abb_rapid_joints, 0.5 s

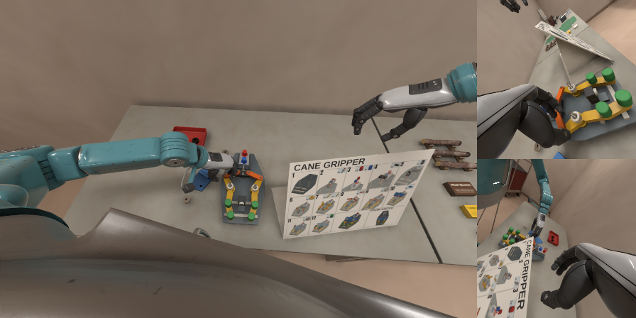R joints 86 57 -74 100 110 -70 -40, 464 -210 1112, 1 0 -100, 19 98 0, 44, tips 15 17 124, 24 76 125, 7 76 125. L joints 35 54 -64 123 40 -51 16, 359 143 889, 0 0 -100, -63 77 0, 33, tips 15 -23 124, 24 -71 125, 6 -71 125. Torso joints 383. Base. Head 16 57. Camera 111 19 1425, 52 15 -84, 27 -96 0
T_ROB_R: MoveAbsJ [85.6,56.8,-73.8,99.6,109.5,-69.9,-39.5], vmax, fine, tool0;
T_ROB_R: g_MoveTo 43.7;
T_ROB_R: Set_thumb [15.0,17.4,124.4];
T_ROB_R: Set_index [23.7,76.2,125.2];
T_ROB_R: Set_middle [6.8,75.9,125.2];
T_ROB_L: MoveAbsJ [35.1,54.0,-64.3,123.5,40.4,-50.7,15.8], vmax, fine, tool0;
T_ROB_L: g_MoveTo 33.5;
T_ROB_L: Set_thumb [15.1,-22.9,124.4];
T_ROB_L: Set_index [24.4,-71.3,125.4];
T_ROB_L: Set_middle [6.4,-71.4,125.3];
Set_torso [382.6];
Set_base [0.0,0.0,0.0];
Set_head [16.0,57.3];

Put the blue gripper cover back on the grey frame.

T_ROB_R: g_MoveTo 43.6;
T_ROB_R: Set_thumb [15.3,17.0,124.3];
T_ROB_R: Set_index [23.7,76.0,125.2];
T_ROB_R: Set_middle [6.7,76.6,125.0];
T_ROB_L: MoveAbsJ [21.4,57.1,-55.1,114.5,23.2,-45.2,39.0], vmax, fine, tool0;
T_ROB_L: g_MoveTo 34.4;
T_ROB_L: Set_thumb [15.3,-21.8,124.4];
T_ROB_L: Set_index [23.4,-71.1,125.4];
T_ROB_L: Set_middle [6.3,-71.8,125.2];
